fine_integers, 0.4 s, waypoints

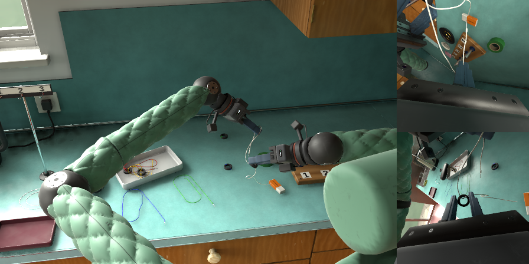R 646 -35 159, 57 67 -47, 39 -73 -56, 28. L 759 -84 186, -27 -71 -65, 91 4 -42, 0. Camera -199 372 889, 80 -22 -56, -28 -96 -2
64622,-3533,15940,-22027,-1886,-9464,2770,75887,-8416,18607,16520,20596,-11534,0

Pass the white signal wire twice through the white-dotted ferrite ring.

64463,-3520,16040,-22021,-1887,-9472,73,72298,-7293,23711,17380,21003,-10942,0
